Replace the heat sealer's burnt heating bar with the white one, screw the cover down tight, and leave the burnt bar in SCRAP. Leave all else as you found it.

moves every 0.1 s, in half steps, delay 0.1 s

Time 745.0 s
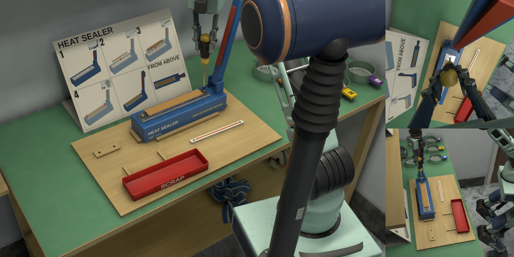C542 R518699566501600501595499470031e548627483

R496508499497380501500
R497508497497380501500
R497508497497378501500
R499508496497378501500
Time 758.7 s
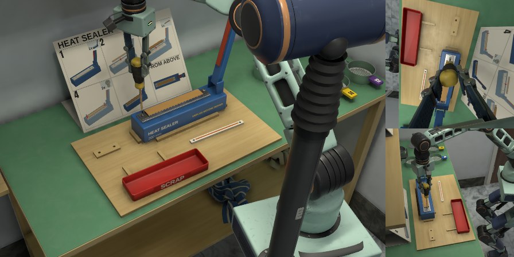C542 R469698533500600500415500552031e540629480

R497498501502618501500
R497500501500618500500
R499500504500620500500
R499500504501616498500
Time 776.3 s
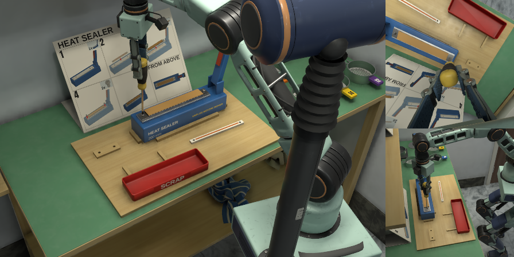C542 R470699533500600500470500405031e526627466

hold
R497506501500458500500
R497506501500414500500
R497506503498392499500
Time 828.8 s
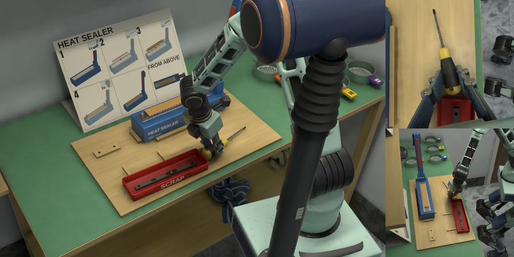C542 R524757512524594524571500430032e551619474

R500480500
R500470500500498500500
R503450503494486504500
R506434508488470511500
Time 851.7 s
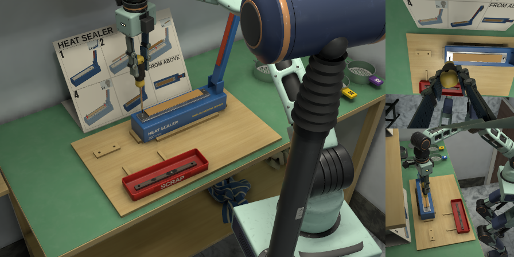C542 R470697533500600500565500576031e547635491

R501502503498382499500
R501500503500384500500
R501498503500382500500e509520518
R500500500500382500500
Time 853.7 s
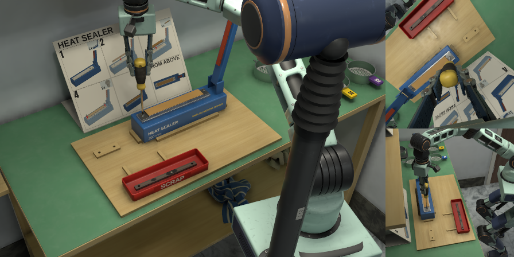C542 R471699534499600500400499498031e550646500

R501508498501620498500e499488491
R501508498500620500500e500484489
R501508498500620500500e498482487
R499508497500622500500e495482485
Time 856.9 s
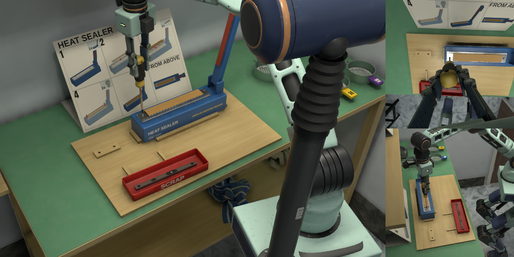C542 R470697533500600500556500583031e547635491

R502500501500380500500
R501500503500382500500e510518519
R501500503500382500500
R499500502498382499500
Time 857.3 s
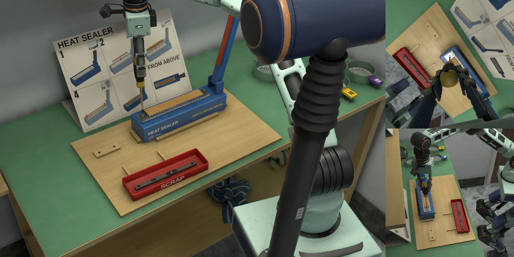C542 R471697534500600500470500596031e549639495

R499500502498382499500
R499500502500380500500e503522516
R499500504499382502500
R499498502499384502500
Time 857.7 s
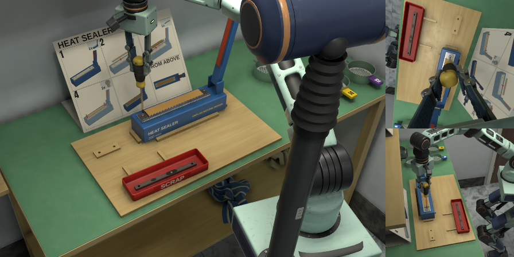C542 R471697534500600500407500536031e549643498

R497500501500392500500
R497502501500406500500e496518511
R498512499500442500500
R500520500500480500500
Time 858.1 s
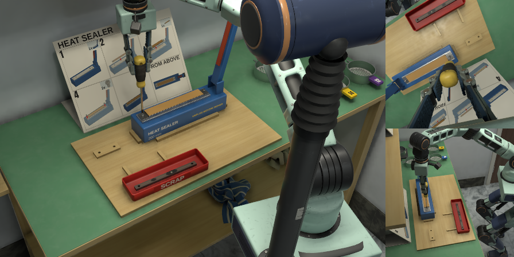C542 R470698534500600500407500463031e549646500

R500514500500496500500
R500508500
hold
hold
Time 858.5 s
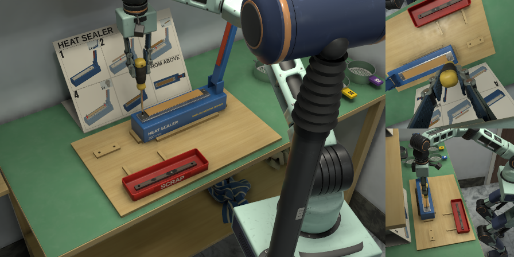C542 R470699534500600500409500458031e550647501

R502508501498542499500
R502508501500586500500
R503508499501608498500e501488492
R501508498501616498500
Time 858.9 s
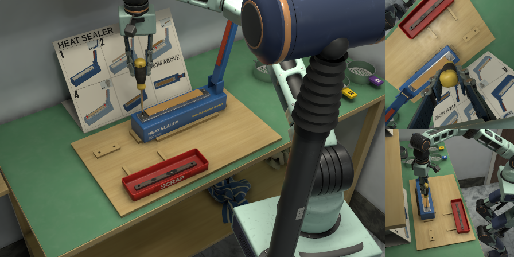C542 R471699534499600500400499498031e550645500

R501508498498622499500
R501508498500622500500
R499508497501622498500e496486488
R499508497501620498500
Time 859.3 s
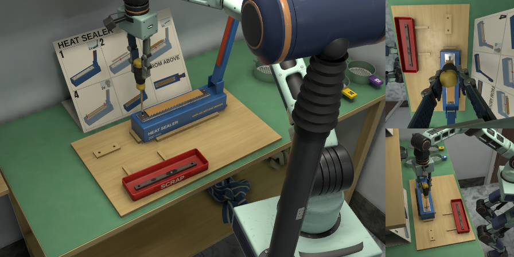C542 R471699534499600500427499569031e550641497

R499508497500622500500
R499508497500622500500
R498508499500620500500e492488487
R498508499500620500500e491490488
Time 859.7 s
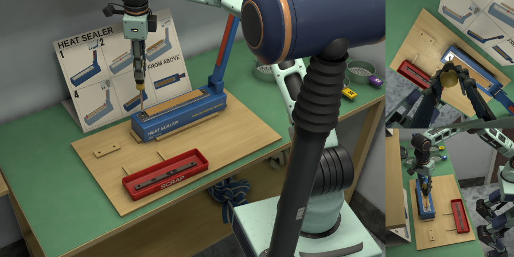C542 R471699533500600500519500598031e549637494

R498508499500620500500e490486486
R496508501500620500500e486486485
R496508501501620498500e486490485
R496508501501620498500
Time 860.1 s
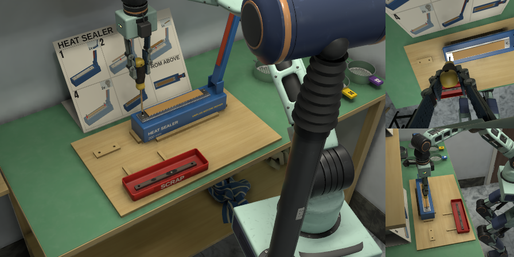C542 R470699533500600500583500556031e547635491

R497508501500620500500
R499508502500620500500
R499508502500622500500
R499508504501620498500e488494487
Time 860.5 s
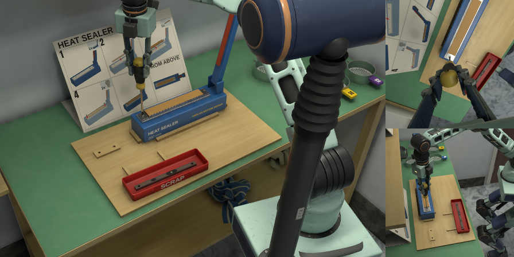C542 R470699533499600500592500460031e544632487

R499508504501612498500e489498490
R499506502501598498500e491496488
R500496500501560498500
R500486500501516498500
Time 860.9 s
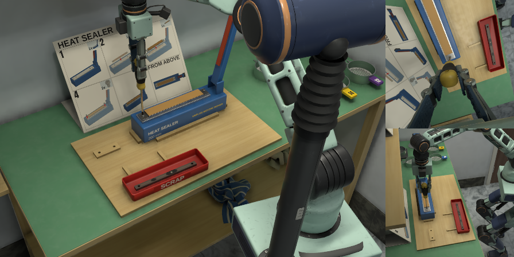C542 R469699534500600500544500410031e542631484

R500484500500464500500
R501492498500420500500
R501500498500396500500
R499500497498388499500
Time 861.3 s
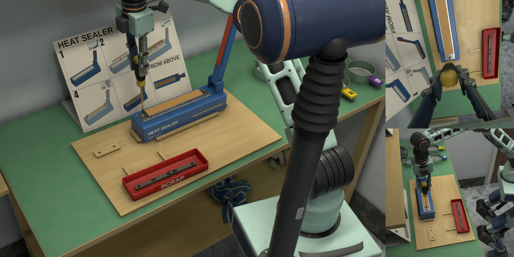C542 R469697534500600500570500428031e542631484

R501500498498382499500e514512520
R503500499497382501500
R504500499497382501500
R503498499500382500500
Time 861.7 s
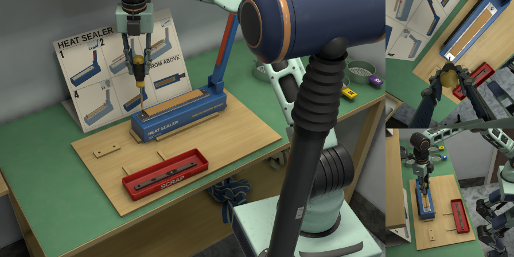C542 R470698533500600500600500508031e544633488

R501500498500382500500e511514517
R503500499498382499500
R504500501498384499500
R502500501500382500500
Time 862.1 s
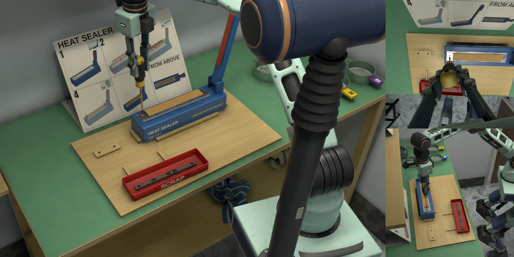C542 R470697533500600500556500583031e547635491

R502500501500382500500e510518519
R501500503500382500500
R501500504498380499500
R499500502498380499500
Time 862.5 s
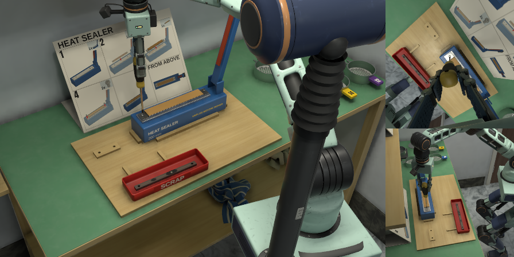C542 R471697534500600500482500598031e549639495

R499500502499382502500e506520519
R501500503499380502500
R499500502500382500500
R496500501500384500500
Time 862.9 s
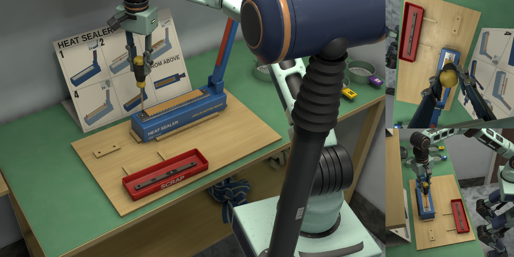C542 R471697534500600500411500546031e550643498

R497500501500390500500e498518512
R497502501500404500500
R500512500500442500500
R501518498
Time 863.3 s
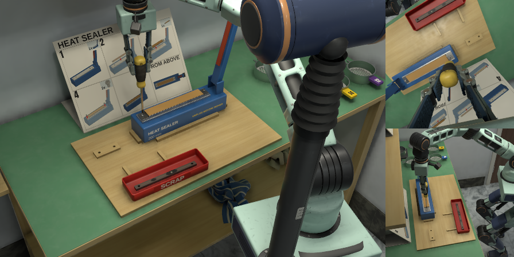C542 R470698535500600500407500462031e549646500

R500514500
R499508502498500499500
hold
R500508500
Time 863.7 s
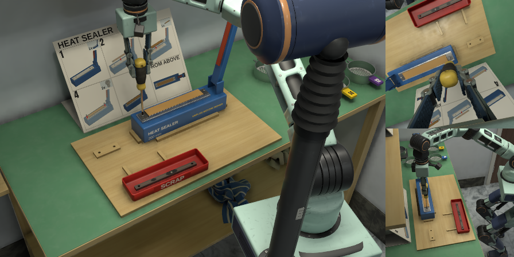C542 R470700534500600500409500459031e550647501

R500508500500508500500
R502508501500542500500
R502508501500582500500e501494498
R503508499500606500500
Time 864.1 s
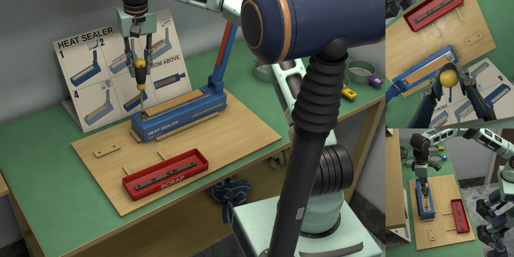C542 R470700534500600500404500471031e550646501

R503508499500616500500
R501508498500620500500
R499508497499620497500e493488489
R499508497499620497500e493490489
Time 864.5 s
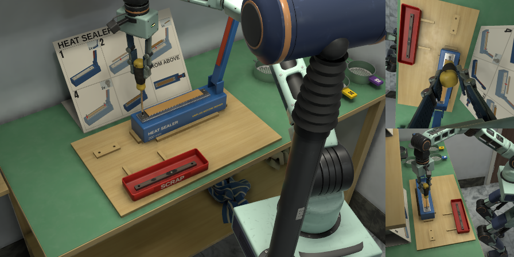C542 R471700534499600500420499560031e551642498

R501508498500620500500e496482486
R499508497500620500500e495484485
R499508497500620500500e489484488
R496508499501622498500e491486484
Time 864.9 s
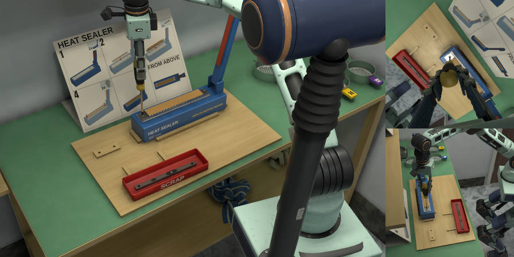C542 R471700533500600500496500600031e549639495

R498508499500622500500
R498508499500620500500
R498508499500618500500
R496508501501620498500e486492485
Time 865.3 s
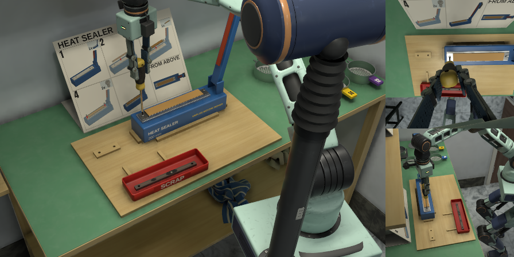C542 R470700533499600500576500565031e548635491

R496508501501622498500e486494486
R497508503500622500500e486492485
R499508504500620500500e488490485
R499508504501618498500e486490485
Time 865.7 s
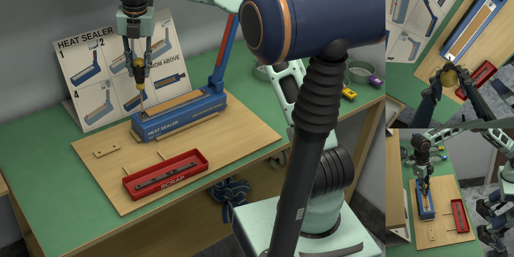C542 R470700533499600500598500481031e545633488

R499508502501618498500e486492485
R499508502501614498500e488494485
R499506502501600498500e489494488
R499496502501560498500
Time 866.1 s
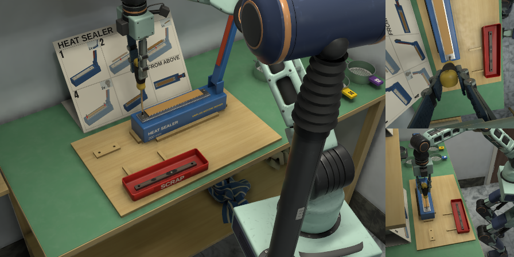C542 R469700534499600500558500419031e542631485

R502486501501516498500
R500484500500464500500
R499492497500420500500
R501500498500396500500
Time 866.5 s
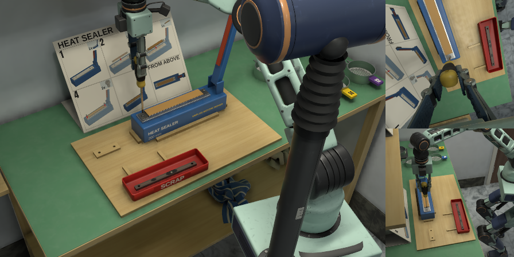C542 R469697534500600500554500416031e541631484

R501500496498386499500
R503500499498382499500e512514519
R501500498497382501500
R503500499497382501500
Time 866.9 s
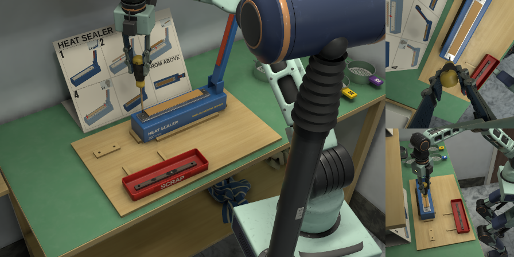C542 R469698533500600500599500486031e543632486

R503498499500382500500
R503500499500380500500e513512517
R502500501498382499500
R504500501498382499500
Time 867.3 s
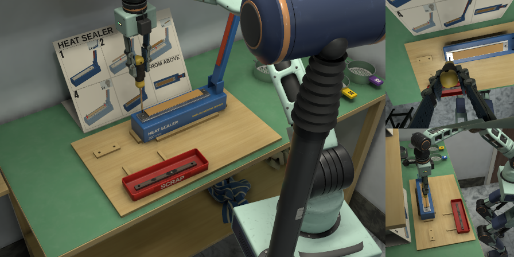C542 R470697533500600500580500560031e546634490

R502500501499382502500e512514519
R502500501500382500500
R501500503500382500500
R499500502498380499500e505520517
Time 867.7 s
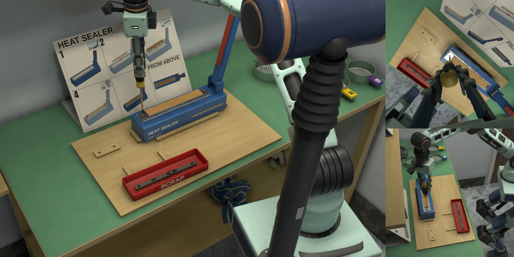C542 R471698533500600500492500600031e548637494

R501500503500382500500
R499502502500382500500
R499500502500382500500e501520515
R499500504498382499500
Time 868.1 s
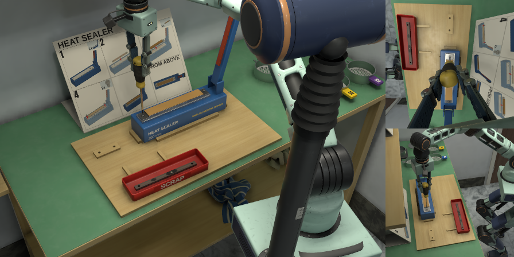C542 R471698534500600500418500557031e549641497

R499500504498382499500
R496498501500390500500
R496500499499404502500e502516511
R500512500500442500500
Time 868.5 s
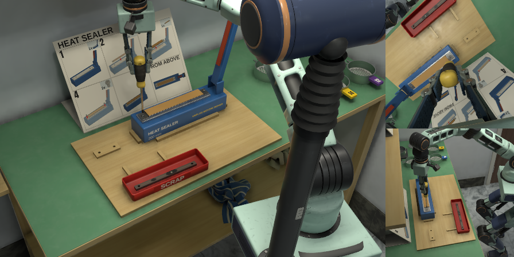C542 R470697534500600500403500475031e549645499

R502522501500480500500
R501514498
hold
hold
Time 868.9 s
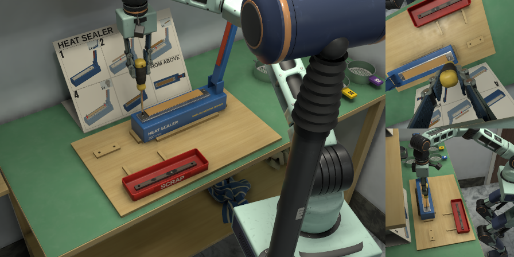C542 R470700534499600500409500459031e550647501

R500508500498532499500
R500508500500566500500
R500508500501592498500e498492493
R500508500501608498500e499490491
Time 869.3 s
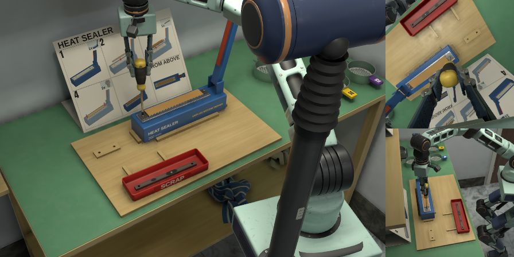C542 R470700534499600500401500489031e550645500

R503508499500620500500e501484490
R503508499500622500500e502482488
R501508498500620500500e496482486
R499508497498620499500e495484485
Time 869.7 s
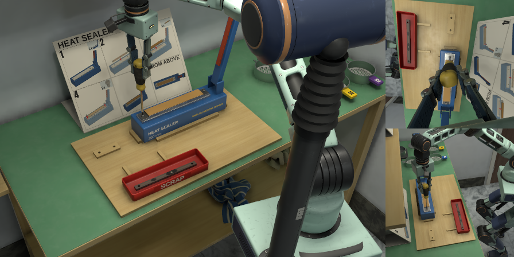C542 R471700534499600500428499570031e550642498

R499508497501620498500e493484485
R497508497501620498500e493484485
R498508499500620500500
R498508499500620500500
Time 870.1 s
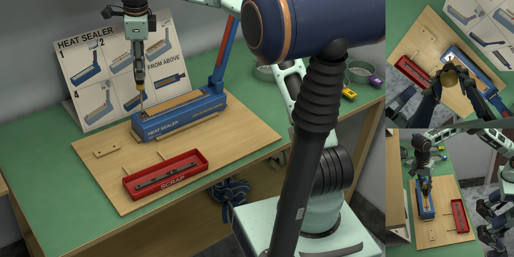C542 R470700533500600501498499600031e549638494

R496508499500622500500
R496508499501622498500e489488483
R497508501500622500500e489492488
R497508501500622500500e490490486
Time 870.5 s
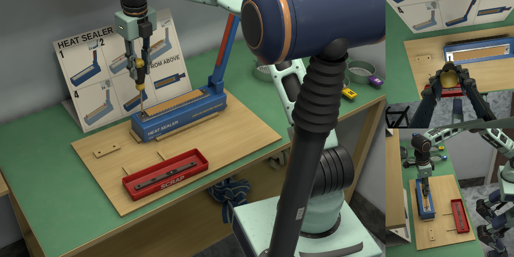C542 R470700533500600500577500564031e547635491

R497508501500622500500e486490485
R497508503501616498500e486490485
R499508504501600498500e488494487
R499508502500584500500
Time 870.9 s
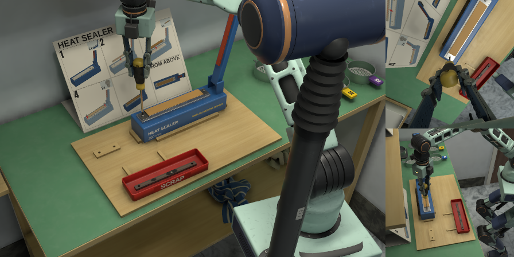C542 R469700533500600500598500481031e544632487

R499508502500566500500
R499508502501550498500
R499508502501532498500
hold
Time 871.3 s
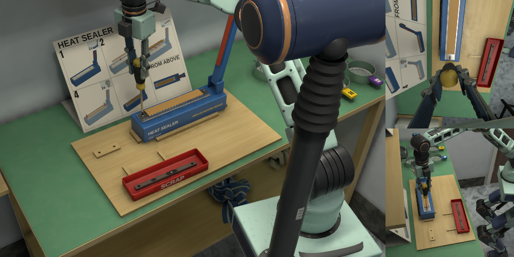C542 R469700533500600500579500439031e542631485

hold
R501508503500518500500
R501508503500530500500
R501508503500534500500
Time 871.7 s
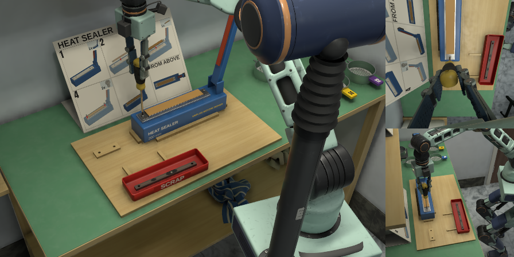C542 R469700533499600500572500431031e542631485

R499508502501532498500
R499508502501522498500
hold
hold
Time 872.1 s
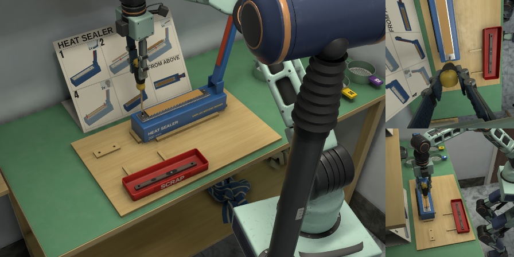C542 R469700533500600500562500422031e542631484

R501508503500498500500
R501506503500488500500
R501496503500488500500
R499486502501490498500
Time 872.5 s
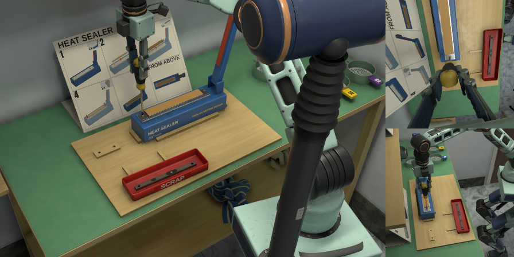C542 R469700534500600500566500425031e542631484

R500480500501472498500
R501484498500444500500e505506510
R501488498500418500500e512506515
R504486499498404499500
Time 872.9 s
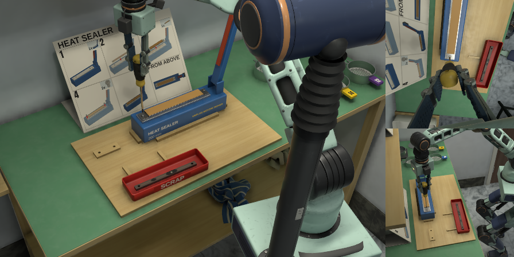C542 R469697534500600500586500449031e542631485

R509486503498398499500
R521490512498396499500
R537496522497396501500
R549500530497396501500e545502522
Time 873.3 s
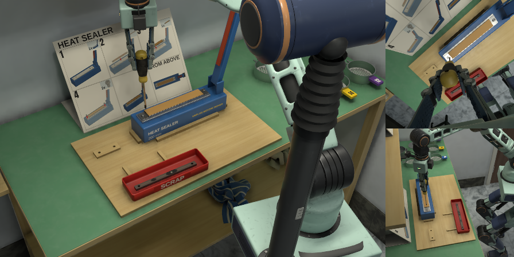C542 R473694535500600500597500524031e545632488

R556500535500398500500e549506524
R556500535500396500500
R554500534498396499500
R554500534498396499500
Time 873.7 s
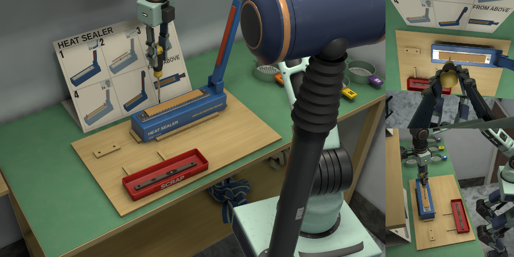C542 R485694542500600500552500585031e556633492

R554502534500396500500e543512522
R554500534500396500500e543516522
R553500536500396500500e537518522
R551502537500398500500e536518519
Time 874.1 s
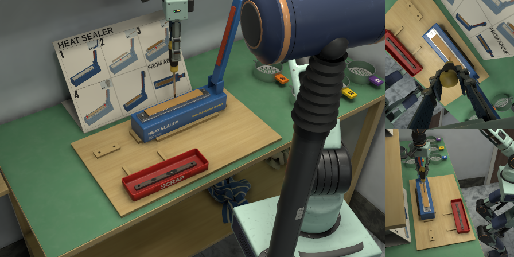C542 R497694550500600500476500597031e565636497

R553502536500396500500e534518518
R553500536500396500500e532520518
R556502539500396500500e530522517
R559502542500398500500e530522517
